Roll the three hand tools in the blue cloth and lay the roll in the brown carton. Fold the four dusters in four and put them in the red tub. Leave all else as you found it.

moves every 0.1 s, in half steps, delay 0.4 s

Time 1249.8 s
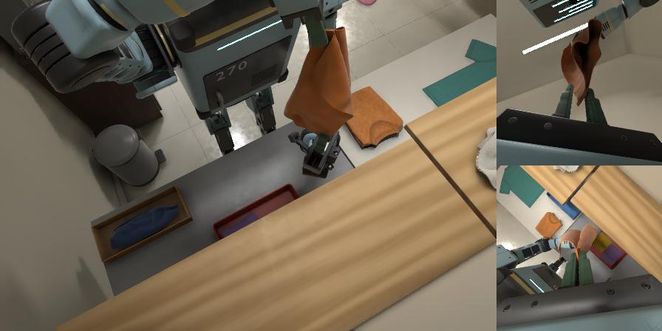C568 R522591338537593495486500401002e435576327 L534651331497400498451503413021e553717407

L500500500500500500497
hold
L500500500500500500497
hold
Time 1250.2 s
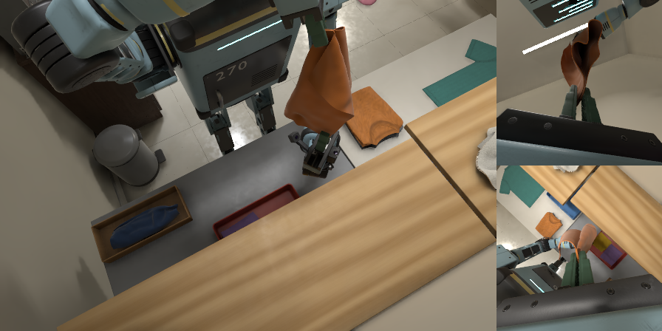C568 R522591338537593495486500401002e435576327 L534651331497400498451503413010e553717407

hold
L500500500500500500504
hold
hold
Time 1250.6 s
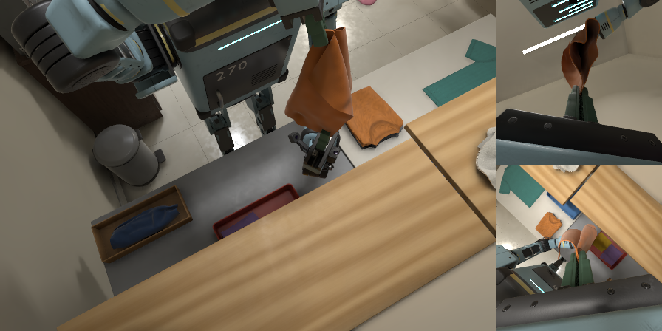C568 R522591338537593495486500401002e435576327 L534651331497400498451503413003e553717407

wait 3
R485506493501498496500 L495498503508508494500
R472512487502494491500 L491494508516516487500
R466514485505490488500e448522472 L487492510518520484500
R468512486505490488500 L484492510518520484500
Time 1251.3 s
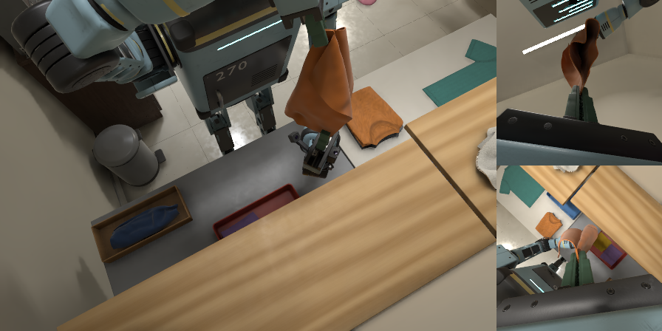C568 R522591338537593495486500401002e435576327 L534651331497400498451503413003e553717407

R468514486503490490500 L487494510518520484500
R468514486503490490500 L488494508518520484500
R469516484503490490500 L488494508518520484500
R469516487503490490500 L488494508520520485500
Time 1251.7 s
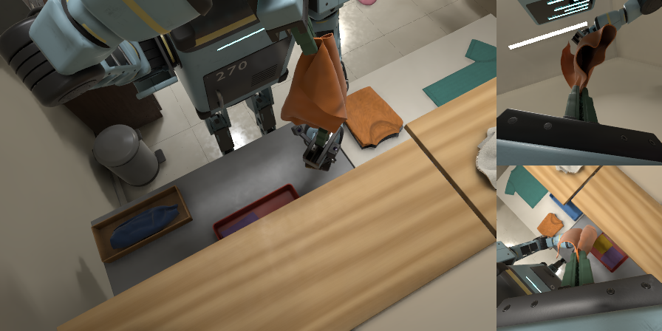C568 R518592336541591497489501401002e427580323 L533650332490401491445513418003e559717412

R469514487503490490500 L486494507520520485500
R469514487503490490500 L486494507518520484500
R472516487505490488500e455532488 L489494507517520486500
R472516487503490490500 L491494505517520486500
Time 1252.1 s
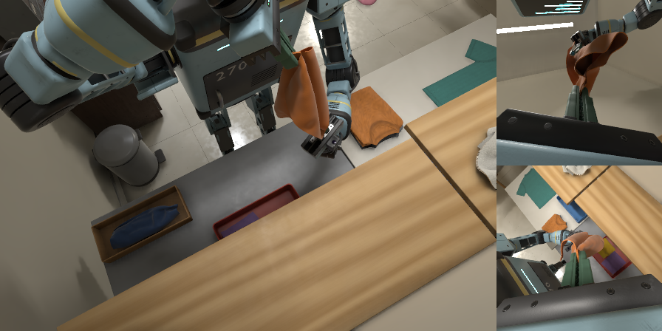C568 R510596332550587503498505400002e416586317 L530649335474406479435533432003e569716418

R472516487503490490500 L489494504518520484500
R472516487503492490500 L490494502518518484500
R472516487503492490500 L493494499522516487500
R471516488503490490500 L491494498525514489500
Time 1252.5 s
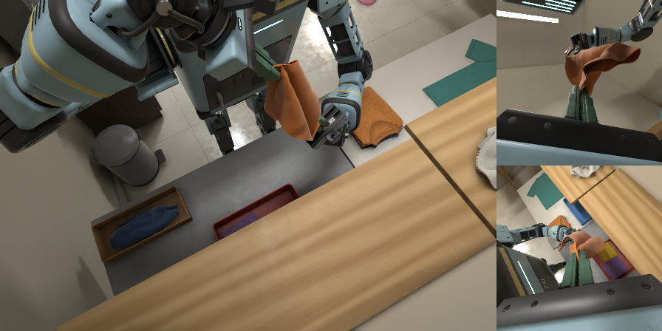C568 R503599329557582510506507400002e407594313 L527647336461413471430549448003e579711422

R471518488503492490500 L493496496526512493500
R470516486504492493500 L494494495528508495500
R469516484504492493500 L491494495528508495500
R469518484502492491500 L494494495529508496500
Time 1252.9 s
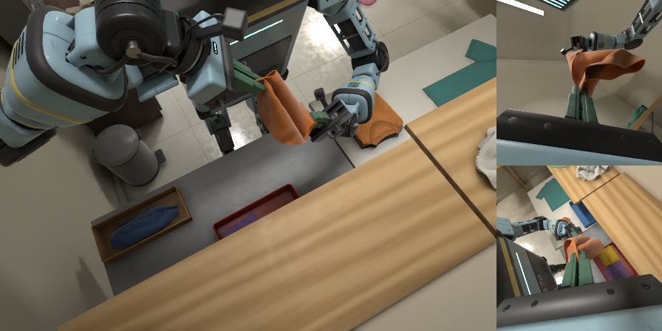C568 R497603326562577515513509401002e398602311 L525646337447423465430563466003e590704423

R468518486502492491500 L492494494531506494500
R468518486504492493500 L491494495531506494500
R468518486504494493500e462526515 L491494495529508496500
R468518486502494491500 L492494494529508496500
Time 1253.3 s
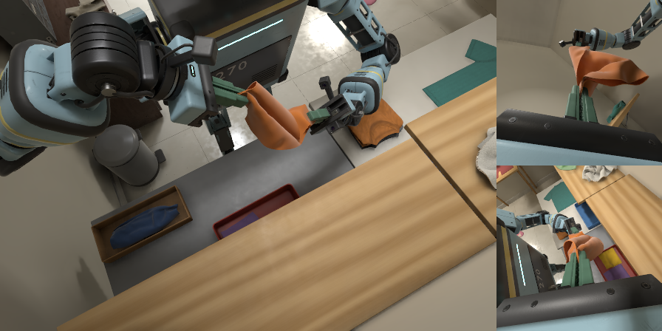C568 R490606323566572521520510403002e390611311 L523645336440434454432572486003e596699425

R470518486501492493500 L493494496528508495500
R470518486502492491500 L493494496531508494500
R472518487502492491500 L494494495531508494500
R475520489502492491500 L491496495529508496500
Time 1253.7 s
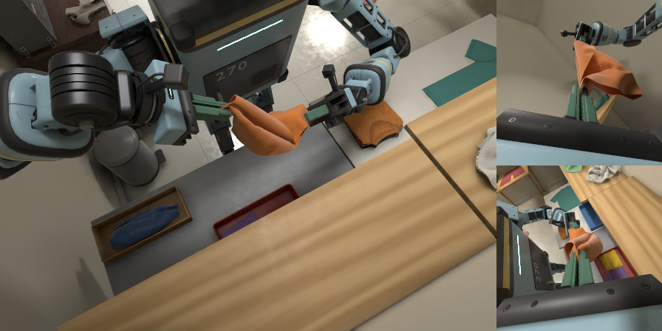C568 R483610320570567526526511404002e382618313 L521643334436448444434575507003e601694425

R478522489504492493500 L493496496529506496500
R479522490504494493500 L494496498529506493500
R482522493502494491500 L494496498529508493500
R485522496502492491500 L493498499529508496500
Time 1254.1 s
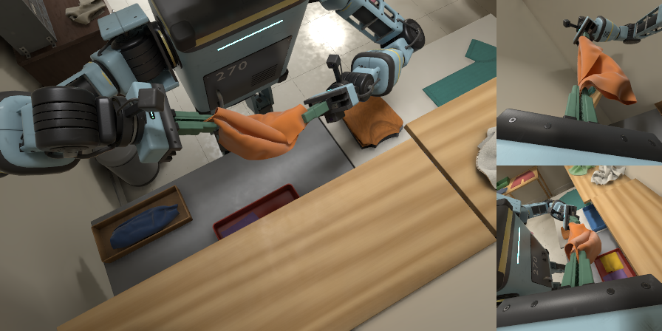C568 R476614317572562531532510406002e375624316 L519642333430464438438573528003e607685423

R490524497502492491500 L494500500529508496500
R494526498502492491500 L494500500531508494500
R497526500504492493500 L497500500529504493500e515428492
R499528502504492493500 L500502500529500490500
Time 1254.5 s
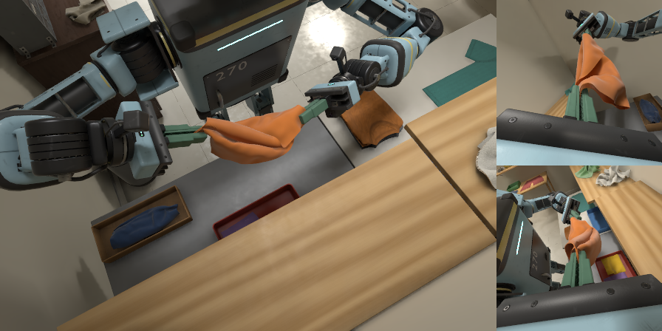C568 R472619315574556536538509408002e370629319 L518641333426481435442567547003e613672419

R499530502502492491500 L499502502529498488500
R499534502502492491500 L499504502529496488500
R499536502502494491500 L497504503529496488500
R502536501502494491500 L500504503529496488500
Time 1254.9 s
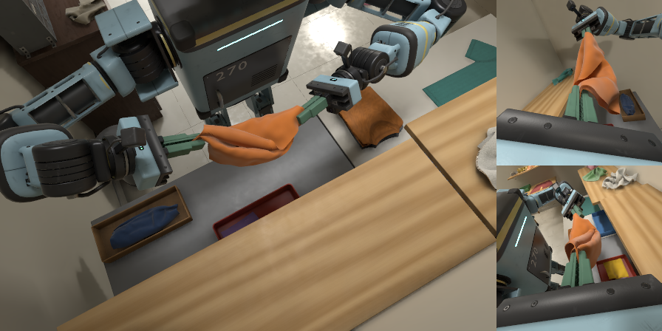C568 R470624314576551541543508410002e367633321 L517641333423496437447558562003e617656417

R502538501502492491500 L500504503527496489500
R499540502502492491500 L499504504529496490500
R499542502502492491500 L499504504530496489500
R499542502502492491500 L499502504529496488500
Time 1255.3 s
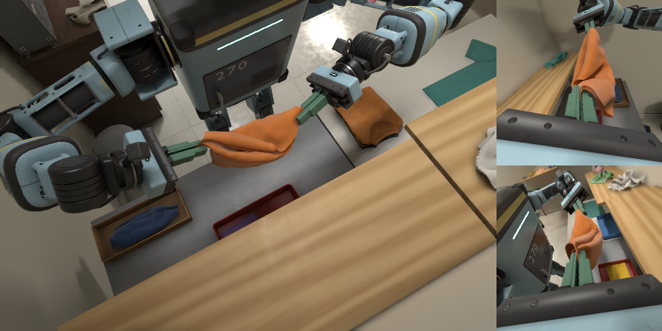C568 R470632315576544547549507413002e365636323 L516642333425519437450546573003e618646414

R499542502502492491500 L499502504527496489500
R499544502504492493500 L500502506527496489500
R499544502504492493500 L500502506529496488500
R500544503502492491500 L500502506529496488500
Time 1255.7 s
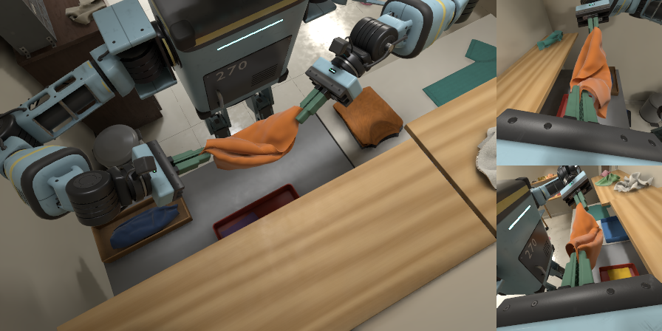C568 R470641315576538552555505416002e364639324 L516643334429539441451533581003e617638411

R500544503502492491500 L499502507527496489500
R500544500502494491500 L499500507529496488500
R502544501501496496500 L500500506525498482500
R506544505e504504495 L499500504521500478500
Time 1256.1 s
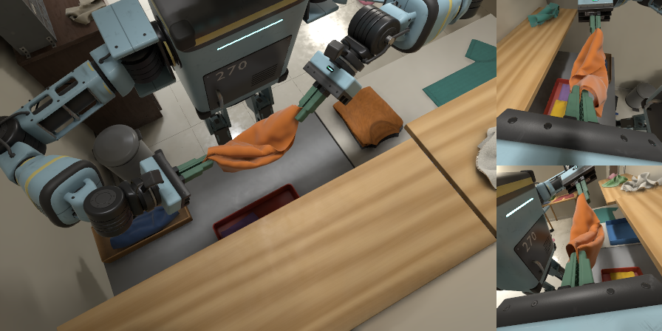C568 R470650315575532558560503420002e363641325 L516643335435557449451519585003e614630405

R514546509500498500500e508504491 L497498503519502477500
R522546511 L497496503518502476500
R530548514500500500500 L496494502516502474500
R534548518 L493492502516502474500
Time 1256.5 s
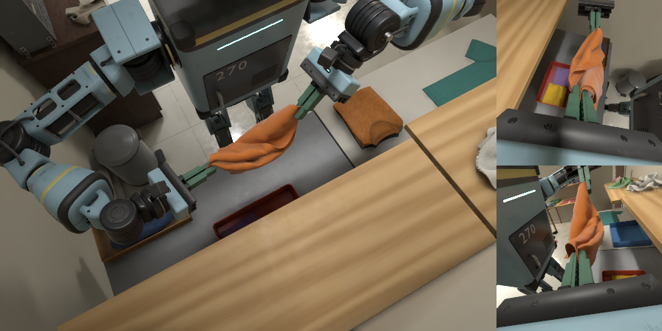C568 R470659316574527561563500423002e364644324 L516643337442571460450508586003e610623399

R537550521 L492490501519502474500e452452467
R540550523 L490490499519502474500
R543550523 L490490499516504474500
R539548522 L493492499515502476500
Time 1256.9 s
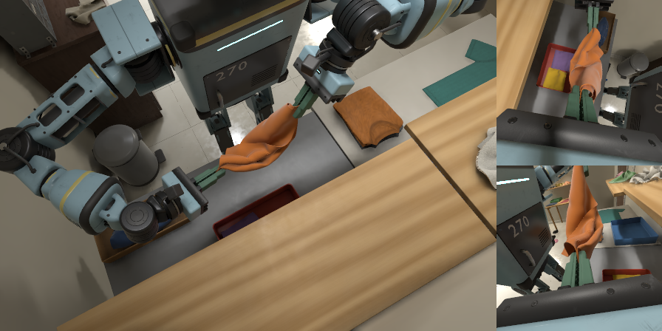C568 R475670318574526562564500423002e367646321 L516643338458587473452504588003e602615392

R524528512 L496494502510500485500
R509510505 L499496502
hold
L500500500
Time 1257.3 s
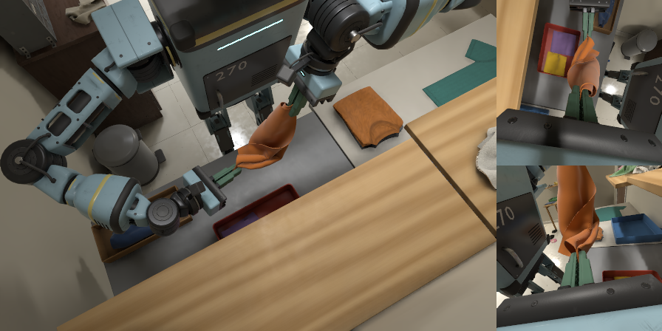C568 R484682323574526562564500423002e373651316 L513641338476596486454501589003e591605384

hold
hold
hold
R500498500500500500527
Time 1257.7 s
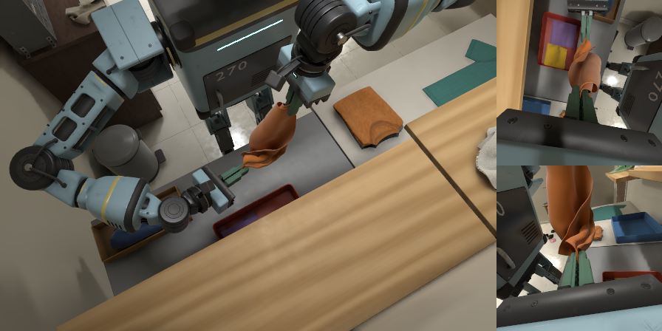C568 R487685325574526562564500423002e375653315 L513640338482598491454500589003e587603382

hold
hold
hold
hold
hold
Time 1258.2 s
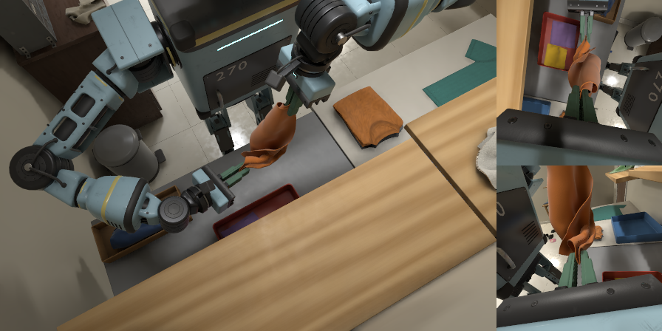C568 R487685325574527562564500423015e375653315 L513640338482598490454500589003e587603382

hold
hold
hold
hold
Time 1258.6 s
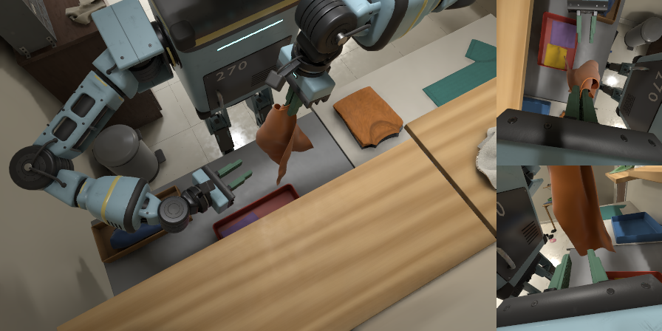C568 R487685325574526562564500423029e375653315 L513640338482598491454500589003e587603382

hold
hold
hold
hold
